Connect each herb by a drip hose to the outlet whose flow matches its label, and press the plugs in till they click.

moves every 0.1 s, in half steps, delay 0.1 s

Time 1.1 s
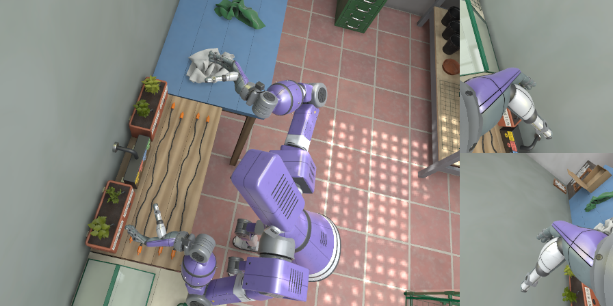C567 R515747428401497511511514598096t515488623i521606624m504606625r487607622e616782429 L466795309440499580573458554096t515512623i521394624m504394625r487393622e519852252

hold
B499498500
B498494500
B496488499
B493482499
B491477499
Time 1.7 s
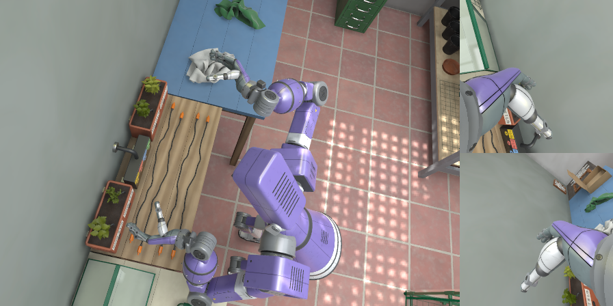C567 R518747431401497512511514598096t515488623i521606624m504606625r487607622e618782433 L468796313441499580573458553096t515512623i521394624m504394625r487393622e522852256

B489472498
B488469498
B487466498
B486464498
B486464498
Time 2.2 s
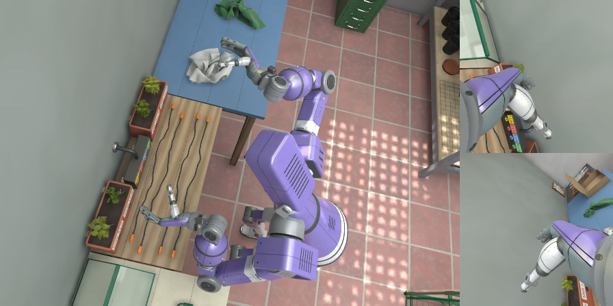C567 R528747447401497512512514598096t515488623i521606624m504606625r487607622e628782448 L478795330441499581574458553096t515512623i521394624m504394625r487393622e531852271

B486463498
B487464498
B487467498
B488470498
B490474498
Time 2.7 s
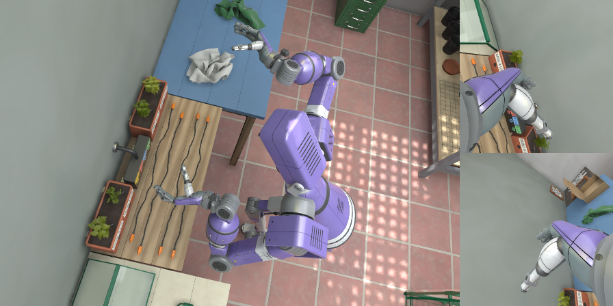C567 R540747465401497513512514598096t515488623i521606624m504606625r487607622e640782465 L489795347442499581574458553096t515512623i521394624m504394625r487393622e541852288

B492479498
B494485499
B496490500
hold
hold
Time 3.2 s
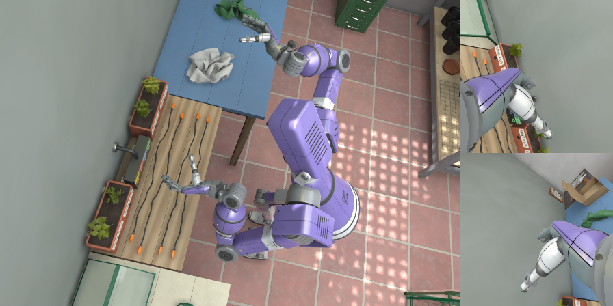C567 R545747472401497513513514598096t515488623i521606624m504606625r487607622e645782471 L493795354442499581574458552096t515512623i521394624m504394625r487393622e545852295

hold
hold
hold
hold
Lm500501500
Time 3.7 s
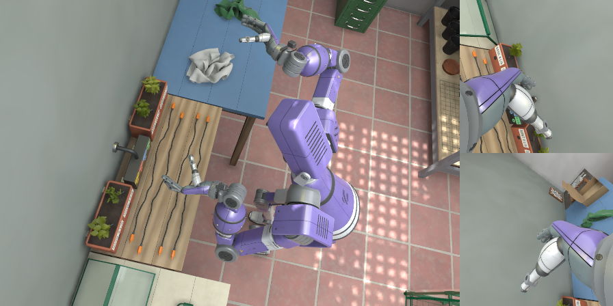C567 R544747471401497513513514598096t515488623i521606624m504606625r487607622e644782471 L493795354442499581574458552096t515512623i521394624m504394625r487393622e545852295

Li498500500m500515500r500508501
Li496500500m500547485r500538496
Li495500500m501555465r502563471
Lm502543453r502555450
Li498500500m502519463r503529453
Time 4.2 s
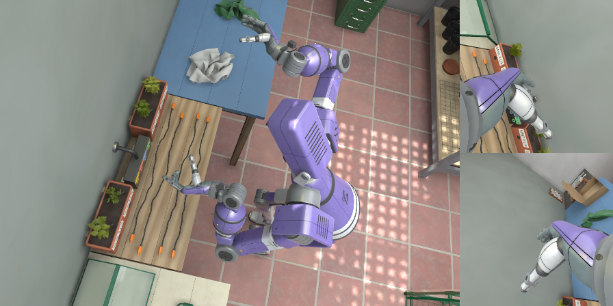C567 R544747471401497513513514598096t515488623i521606624m504606625r487607622e644782471 L493795354442499581574458552074t515512623i516395624m505451593r489455596e545852295

Lr501505472
hold
Lr500499495
Rm500499500
Ri498500500m500485500r500492501
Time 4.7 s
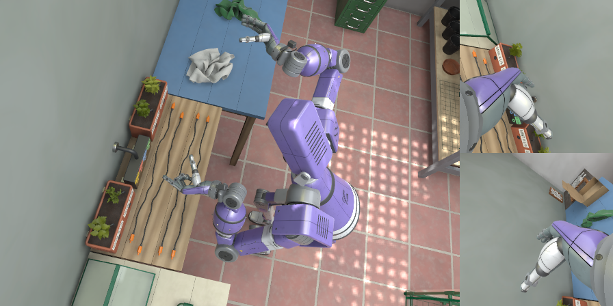C567 R544747471401497513513514598096t515488623i521606624m504606625r487607622e644782471 L493795354442499581574458552071t515512623i516395624m506457574r490460566e545852295

Ri496500500m500453485r500462496
Ri495500500m501445465r502437471
Rm502457453r502446450
Ri498500500m502481463r503471453
Rr501495472
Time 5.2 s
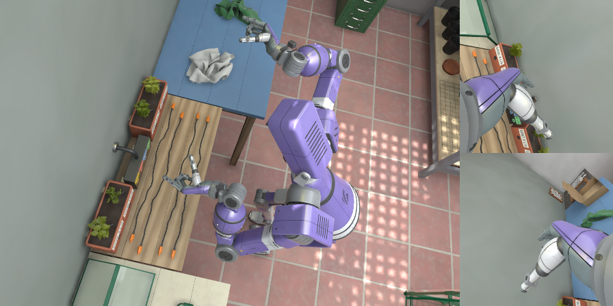C567 R544747471401497513513514598072t515488623i516604624m506545580r490540577e644782471 L493795354442499581574458552071t515512623i516395624m506457574r490460566e545852295

hold
Rr500501495
R499502498
R493508495497496499500
R482518487493488495500
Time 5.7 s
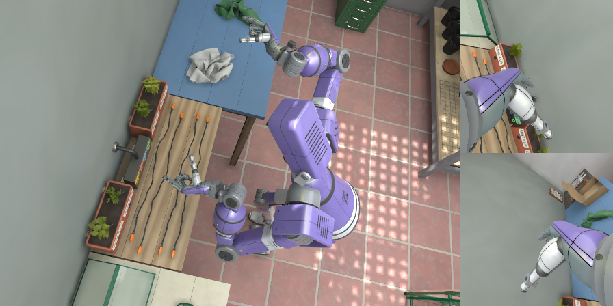C567 R544748471401498512512515598072t515488623i516605624m506543574r490541566e644782471 L493795354442499581574458552071t515512623i516395624m506457574r490460566e545852295

R467532477489480492500
R455544463485472490500e489506506
R447558447478462489500e487508505
R443568431470456486500e481510508
R443574413463448486500
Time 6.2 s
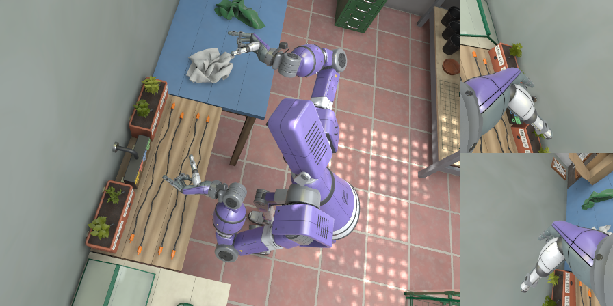C567 R532761458401506484487531594072t515488623i516605624m506543574r490541566e640784473 L493795354442499581574458552071t515512623i516395624m506457574r490460566e545852295

R446576397457444487500
R456568383449440489500
R467558373441438491500
R477544367430438492500
R486526371419442493500
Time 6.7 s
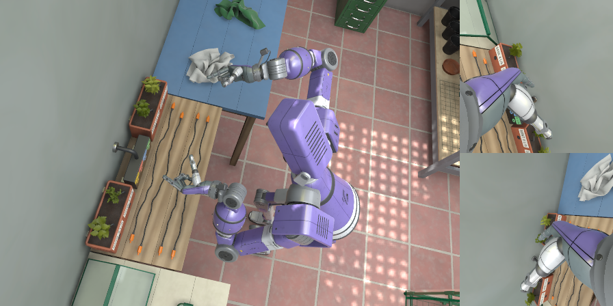C567 R523776426424494436452571551072t515488623i516605624m506543574r490541566e632790475 L493795354442499581574458552071t515512623i516395624m506457574r490460566e545852295

R493504384409448494500
R495484405402456495500
R490472435397468493500
R478468467391480487500e456538503
R462468500387492483500e453538500
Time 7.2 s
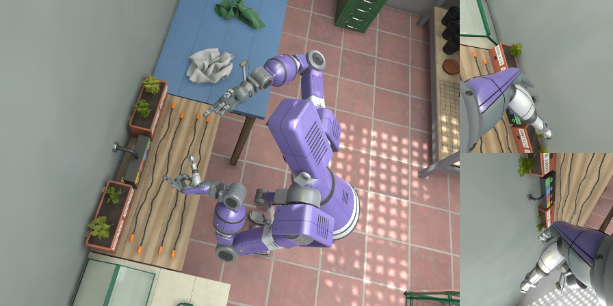C567 R521771405444439444453579461072t515488623i516606624m506543574r490541566e622799477 L493795354442499581574458552071t515512623i516395624m506457574r490460566e545852295

R450468533385502479500e453540497
R441472560386510477500e452544496
R435488578385516470500e451546492
R430522587389522461500e451546489
R433558583398524457500e454546486
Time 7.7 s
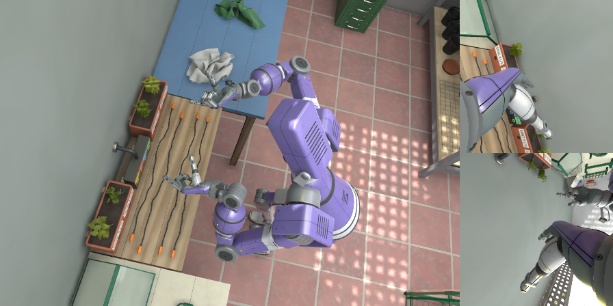C567 R504767423426437522458519411072t515488623i516606624m506543574r490541566e610810475 L493795354442499581574458552071t515512623i516395624m506457574r490460566e545852295

R438590571403524449500e456544485
R449614554412524445500e459540483
R463632533422522442500e463538481
R480642513429520438500e465538480
R494642494440516437500e466536479
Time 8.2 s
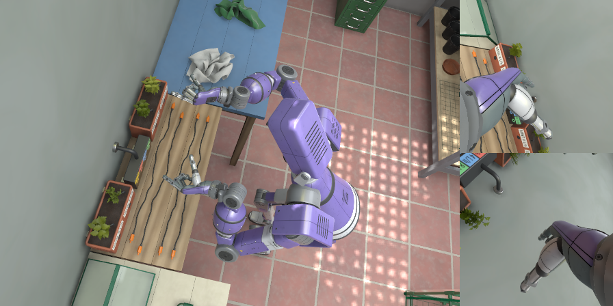C567 R492800437422513561437480425072t515488623i516606624m506543574r490541566e599821471 L493795354442499581574458552071t515512623i516395624m506457574r490460566e545852295

R510630481449514439500e469532480
R521616471458510443500e474528480
R529602464465508446500e477524483
R531586465471504454500e480520483
R532570467477502460500e484518486
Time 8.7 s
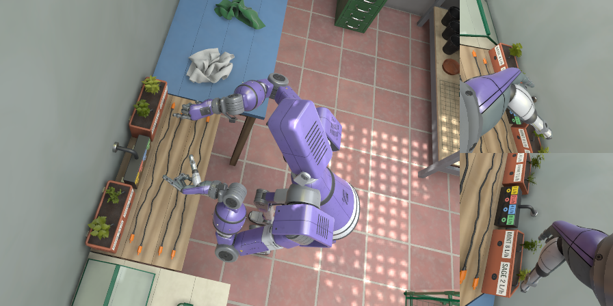C567 R499832429448568552423490437072t515488623i516606624m506543574r490541566e593828466 L493795354442499581574458552071t515512623i516395624m506457574r490460566e545852295

R530554471482502466500e486516487
R525536478489500474500e487508489
R517526484492500481500
R510514493
R504504498498500496500
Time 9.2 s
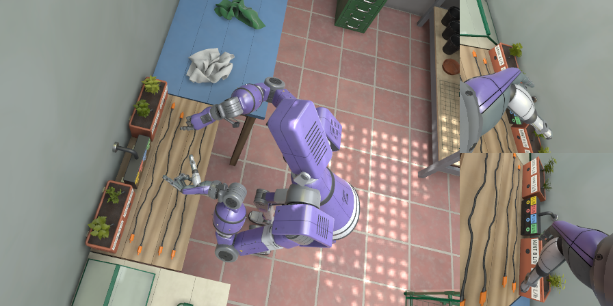C567 R505842423464582545422500438072t515488623i516606624m506543574r490541566e591830463 L493796354442499581574458552071t515512623i516395624m506457574r490460566e545852295

hold
hold
hold
Rt500504501i500496501 L493490504486506503500t500496501i500504501
Rt500510501i500491501 L489480508473512505500t500490501i499509501
Rt500511501i500489501 L487474509468516508500t500489501i500511501
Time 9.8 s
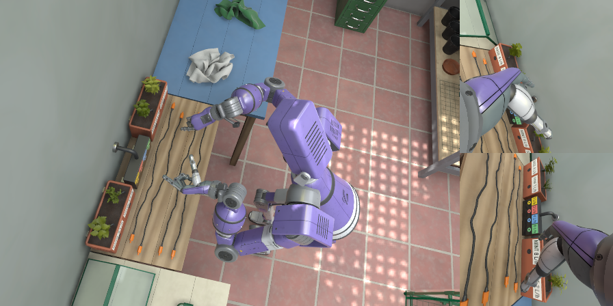C567 R505842423464582545422500438068t515490624i516603625m506543574r490541566e591830464 L492794355444503583576462553068t515510624i516397625m506457574r490460566e542849294

Rt500513500i500487500 L489474508466516509500t500487500i500513500
Rt500512500i500487500 L490476507466516509500t500488500i500513500
Rt500513500i500487500 L492476506468516508500t500487500i500513500e470450477
Rt500507500i500493500 L495476503469516510500t500493500i500507500
Rt501524497i501477497m500500498r500500498 L496476502467516511500t501476497i502523497m500500498r500500498
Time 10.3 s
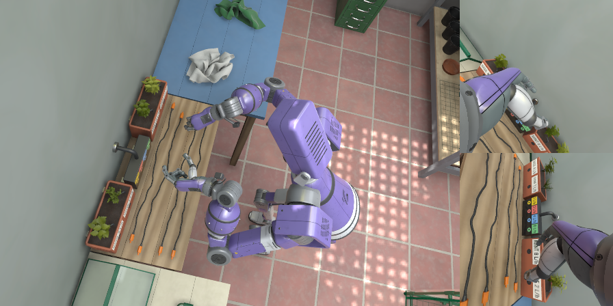C567 R505842423464582545422500438038t515509624i516583625m506543574r490541566e591830463 L490789357455525586585483549038t515491624i515417625m506457574r490460566e533836289

Rt500503500i500498500m500501500r500499500 L496476500467518511500t500497500i500502500m500499500r500501500
Rt501514498i501486498m500500499r500500499 L497478499469518510500t501486498i501514498m500500499r500500499
Rt499492501i499509501m500500501r500500501 L498478496469516510500t499508501i498491501m500500501r500500501
L500480496467516511500i499494501
L501482493467516511500
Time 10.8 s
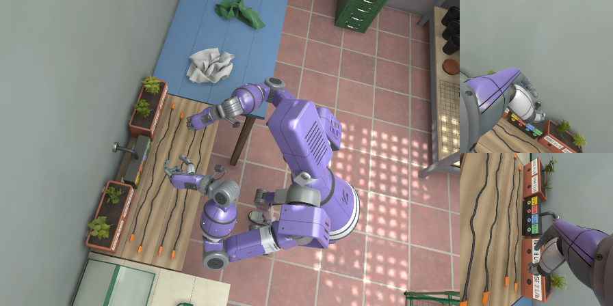C567 R505842423464582545422500438023t515520624i516573625m506543574r490540565e591830463 L490784356465546581593505537023t515480624i516427625m506457574r490460565e529825285

L501484493470518511500
L500484491470518511500i500499500
L502486490470516511500
L501488488468516512500
L501490488468518512500
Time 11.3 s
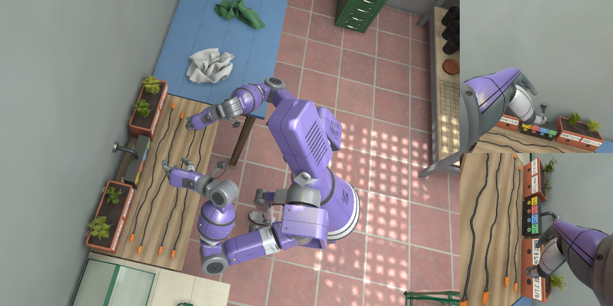C567 R505842423464582545422500438032t515514624i515579625m506543574r490540566e591830463 L490780354471565570596523519032t515486624i515421626m506457574r490460566e527816280

L501492486470518511500
L501496484470516511500
L498500483470516511500
L498502483468516512500
L496506484468518512500
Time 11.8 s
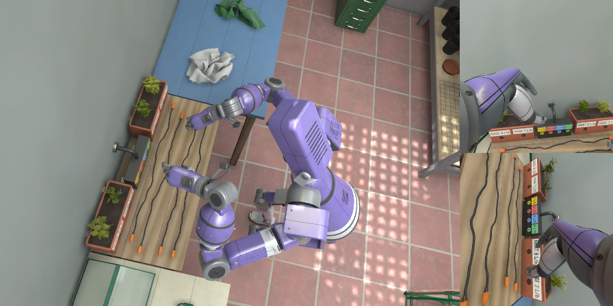C567 R505842423464582545422500438032t515514624i515579625m506543574r490540566e591830463 L490780349473580554594535496032t515486624i515421626m506457574r490460566e527810275

L495510482470516511500
L492514481470516511500
L492518481471516513500
L490524481468518512500
L490530481468518512500
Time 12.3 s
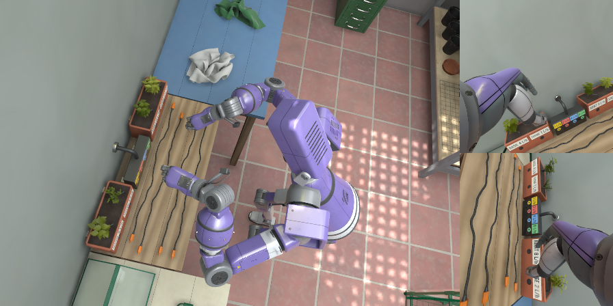C567 R505842423464582545422500438032t515514624i515579625m506543574r490540566e591830463 L488784344470589534587540471032t515486624i515421626m506457574r490460566e529808270

L488534481470516511500
L487542480467516511500
L487548480467514511500
L485554481469514510500
L486560482469516510500e519510472
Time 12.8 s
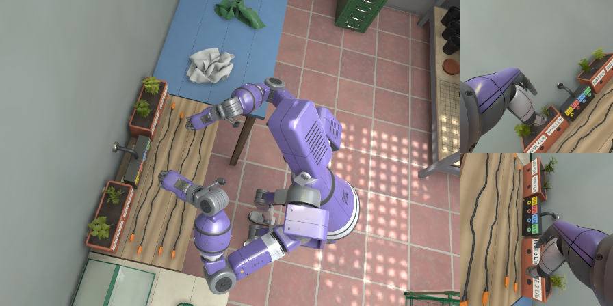C567 R505842423464582545422500438032t515514624i515579625m506543574r490540566e591830463 L485794337464593512577536448032t515486624i515421626m506457574r490460566e533810265

L487568480468516508500
L490574481468516508500
L492580481467516506500
L498584483467518506500
L501592481467518506500
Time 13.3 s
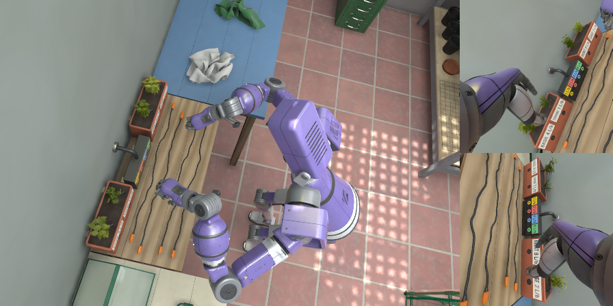C567 R505842423464582545422500438032t515514624i515579625m506543574r490540566e591830463 L482813332458590490566523428032t515486624i515421626m506457574r490460566e539815258

L507594483469520505500
L512594485471520504500
L518592486472520503500
L519582490477518503500
L514552493485510501500
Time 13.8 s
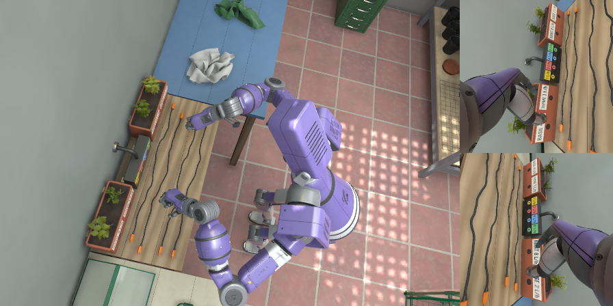C567 R505842423464582545422500438032t515514624i515579625m506543574r490540566e591830463 L484837327451583475551504414032t515486624i515421626m506457574r490460566e546821252

L506522499494504501500
hold
L500500500
hold
hold
R491516516505516502500t500504500i500498500 L482516483496486502500t500497500i500503500
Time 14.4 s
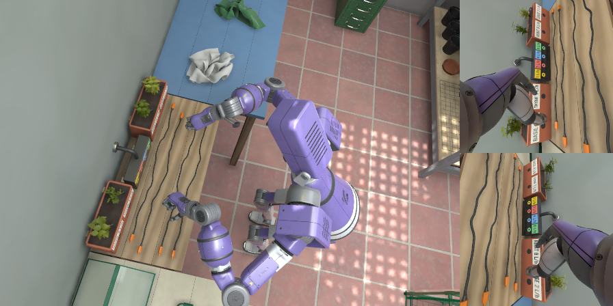C567 R505842423464582545422500438032t515514624i515579625m506543574r490540566e591830464 L486842326449582473548500412032t515486624i515421626m506457574r490460566e547821252

R481532533510530502500t500510500i500492500 L463534465492472506500t500491500i500509500
R476542540511536503500t500502500i500498500 L453544457490464507500t501495500i501505500
R476542540511536503500t501514498i501487498m500500499r500500499 L453542457490464507500t502477495i503521495m500500498r500500498
R476540540513536502500t500501500i500499500m500501500r500500501 L455540458490464507500t500498500i500504500m500499500r500500501
R477540542514536504500t500503500i500497500m500500501 L455540458491464509500t500498501i499502501m500500501r500500501e491516521
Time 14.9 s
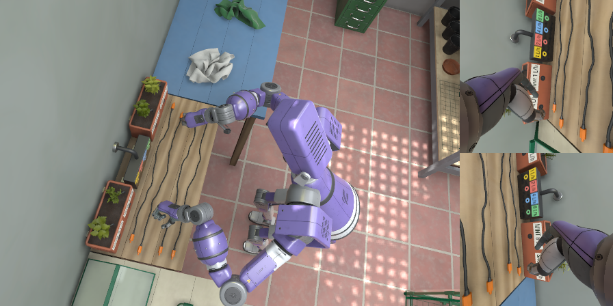C567 R500851434479576561407503464015t515526624i516569624m506544574r490540565e587836458 L475851315456576452571497430007t516469622i517438623m506457573r490460565e546827255

R477540542514536504500i500500501m500500501r500500501 L454540456491464509500t500494499i500506499m500500501r500500501
R475542543511536503500t502520495i503480495m500500498r500500498 L453540457490466507500t503472490i504527489m500500497r500500497
R475540543511536503500t500501500i499500500m500500499r500500499 L453542457490466507500t499501500i499498500m499500500r501500500
R474540541514536504500t501505499i500496499 L453542459490466507500t499510503m500500501r500500501
R477544542514538504500t499491502i498509502m500500501r500500501 L454546456489464510500i497485504
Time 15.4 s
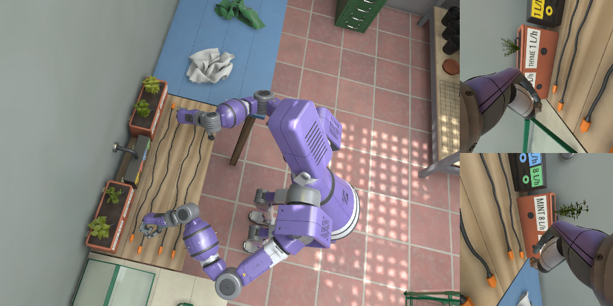C567 R494862445499569573400502497008t515531623i516565624m506544573r490540565e581841451 L463862303470569434590498456005t515467623i516438624m506457574r490460566e543832263

R478548539512536505500i499503501m500500501 L456548460491466509500i499494501
R484558529508528507500 L470558473497474511500
R491560514505518509500 L486560487499482512500t500501500
R497544504504510507500 L495542496
R498518501 L500518500
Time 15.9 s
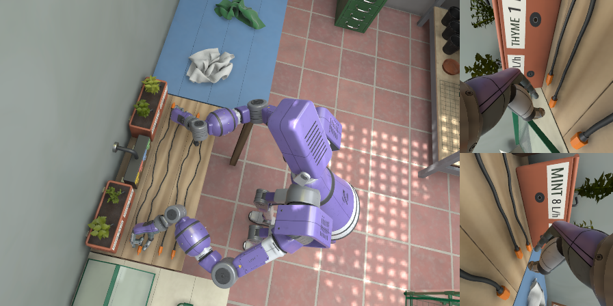C567 R491875452512564576402496519015t515526624i515568625m506544574r490540566e577846443 L457875296479564426597504476014t515474624i515433625m506456575r490460566e542838271

R500504500 L500502500501500502500
hold
L500500500
hold
R500502500 L500504500
R500520496500504500500 L500520496500496500500
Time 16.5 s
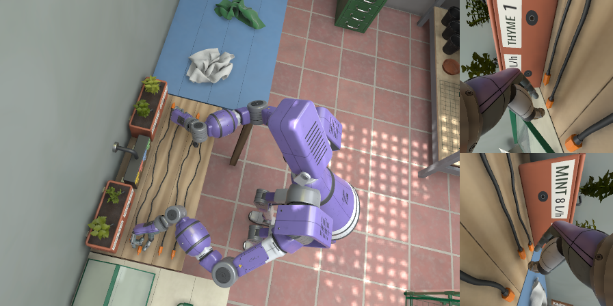C567 R491876452512564576402495519015t515526624i515568625m506544574r490540566e577846443 L457876296479564426597505476014t515474624i515433625m506456575r490460566e542838271

R499538494500506500500 L501536493500494500500e500506509
R499538494500506500500 L499538494
R499526498 L499524498
L501514502
hold
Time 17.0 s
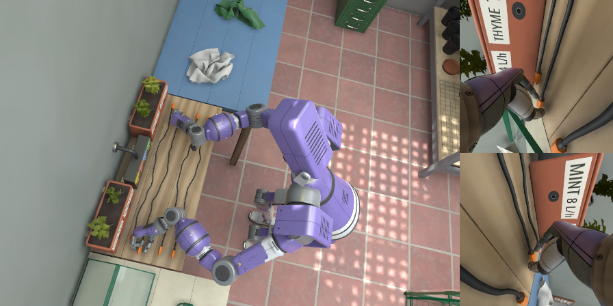C567 R491883451515564576403495523015t515526624i515568625m506544574r490540566e577848439 L457883295481564426598505479014t515474624i515433625m506456575r490460566e542840273

R500500500
hold
Rt500502500i500498500 Lt501497500i500501500
Rt500504500i500496500 Lt501495500i500504500
Lt501494500
Rt500504500i500496500 Lt501495500i500504500
Rt500503500i500496500 Lt501495500i500504500
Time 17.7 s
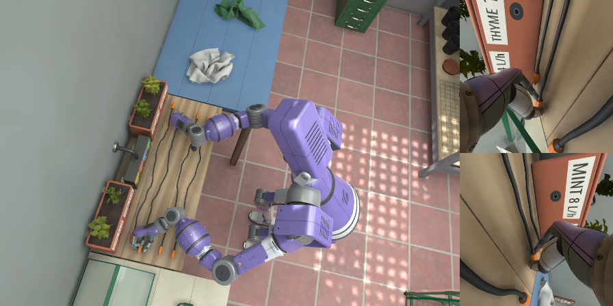C567 R491883451515564575403495523009t515530624i515564625m506544574r490540566e577848439 L457883295481564426598505479007t514469624i516436625m506456574r490460566e542840273

Rt500503500i500496500 Lt501495500i500504500
Rt500503500i500496500 Lt501495500i500504500
Rt500503500i501496500 Lt501497499i500502499
Rt500499500i500499500 Lt502490497i502510497m500500498r500500498
Rt501507498i501492497m500500499r500500499 Lt502486495i502514495m500500497r500500497
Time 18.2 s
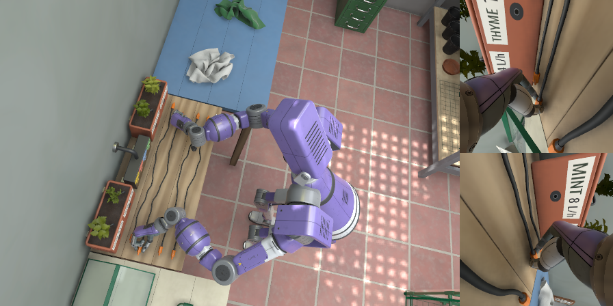C567 R491883451515564576403495523005t515532624i516560626m506544574r490540566e577848439 L457883295481564426598505479003t515466625i516439625m506456574r490460566e542840273

Rt501514495i502485494m500500497r500500497 Lt501491497i501508497
Rt502520493i503482493 Lt501491497i501508498m500500497r500500497
Rm500500497r500500497 Lm500500497r500500497
Rm500500497r500500497 Lm500500497
Rm500500497 Lm500500497r500500497
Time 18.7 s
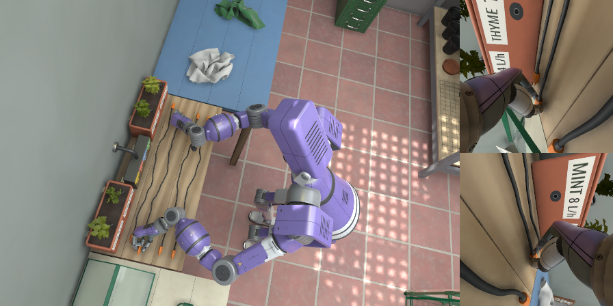C567 R491883451515564575403495523003t515533624i516558625m506544570r490540562e577848439 L457883295481564426598505479003t515465624i516439625m507456569r490460561e542840273

Ri503483493m500500497r500500497
Lm500500497r500499497
R502498499m500500497r500501497 L502498499
R504482498499500498500 L504484500499500498500m500500497r500499498
R511464494498498496500e498486517 L512464501497500495500
R528440490499494494500m500500497r500501498 L529442498499504494500m500500497r500499498
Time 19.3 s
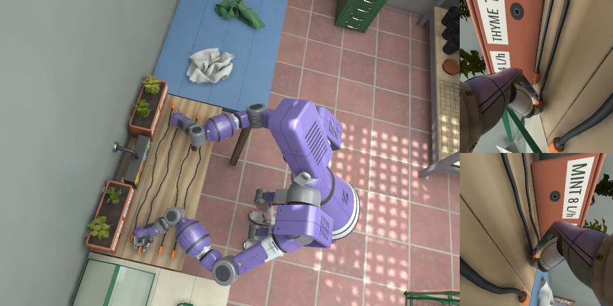C567 R492880450515564575403496523003t515533624i516558625m507544566r490541558e577847441 L458881295481564426598504479003t515465624i516439625m507456565r490458557e542839272

R552428484499490494500 L552428495499508494500
R575428479498486496500 L575428488500514496500i501510497m500499498r500499499
R589438476499482498500m500501499r500501499 L589438485499518498500t501489497i502512496
R595442470501478497500 L596444485499522498500t501487496i502514495e545460418
R587446463501474497500 L590450491499524498500t502485495i503516494
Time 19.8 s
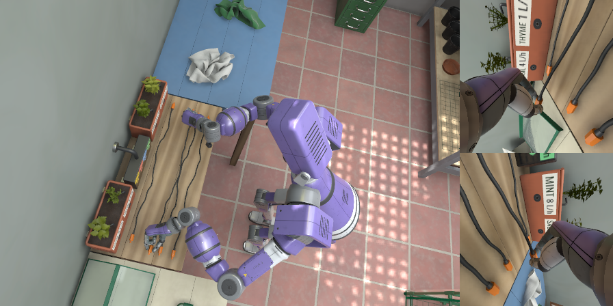C567 R508864445507564576400499510003t515533624i516558625m507545563r490543556e589844453 L475864293475564428595501467003t515466624i516440625m507455562r490457556e550832254

R557458450500470500500 L567462503499530498500t502482494i503517494
R523474436500466500500e508492511 L540478515499534498500t502481493i503519493
R485492424501462497500e486500494 L514490527500538500500
R461504421499462498500e472506481 L497500533500538500500
R450510418500462500500 L486506537500538500500t502487496i502513495
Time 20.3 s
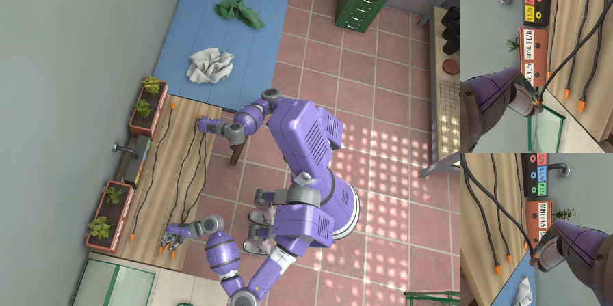C567 R515856430484564575402500480003t515533624i516558625m507545563r490543556e590843455 L486857297454564438581500441002t514465624i516440625m507455562r490457556e558824244

R448512419500460500500 L479510538502538499500t502485495i503515494
R445512418500460500500 L476510540502540499500t502487496i502513495
R446510420498460501500 L474510541500540500500t502485495i503515495
R446510420498460501500 L471512540500540500500t502483494i503517494
R445510422500460500500e466496479 L469512539502538499500t502481493i503519493
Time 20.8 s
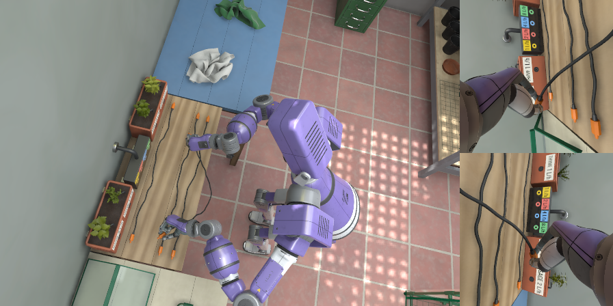C567 R501859408460564565415500447003t515533624i516558625m507545563r490543556e582845447 L479859308436564457556500417003t514465624i516440625m507455562r490457556e558822243

R440512421500460500500e461492478 L467512540502538499500
R439512424498462501500e463490477 L467512540500538500500t503481493
R437512427497460499500 L463512542500540500500
R434512431497460499500 L461512541502538499500
R429514429498460501500 L458512540502540499500
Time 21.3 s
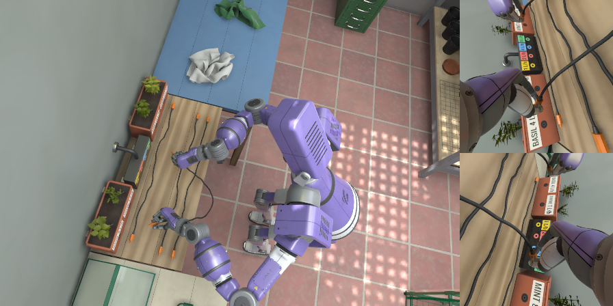C567 R484862387440564547439501421003t515533624i516558625m507545563r490543556e571843440 L470863320426565481524499403002t514465624i516440625m507455562r490457556e553821246

R430514431498462501500 L456512541500538500500
R433512438498464501500t503519494 L457512539501536502500
R439510444500466500500 L461512537500532500500
R443510448500470500500 L464508530500528500500
R448508453498472501500 L466506529500526500500t502487496i502513495
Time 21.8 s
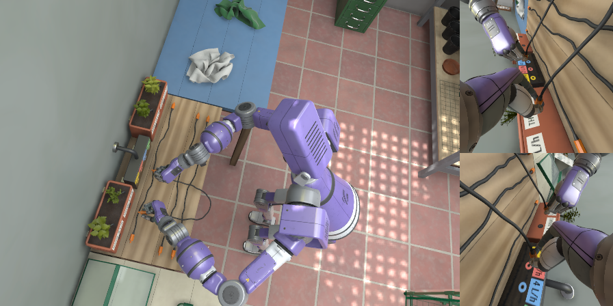C567 R467866369428564526467501406003t515534624i516558625m507545563r490543556e559836431 L458866331424564505493500400002t514465624i516440625m507455562r490457556e542816254

R457506462498476501500 L473506526500522500500t502492498i502508497
R476504481 L488504515502514499500t502491497i502509497
R493502495 L498502505t501492498i501508498
hold
hold
